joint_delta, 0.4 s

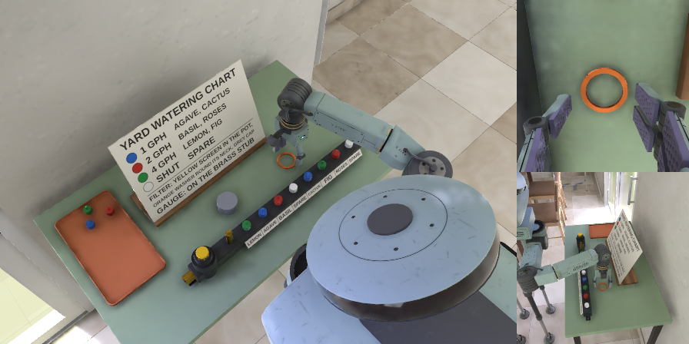R joints 94 100 -80 112 -77 95 -71, 585 -267 38, 0 0 -100, 100 0 0, 68. Torso joints 608. Base. Camera 71 308 1160, 40 -35 -85, -66 -75 0

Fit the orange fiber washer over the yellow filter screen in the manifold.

R496495492507491493508500 B500500500
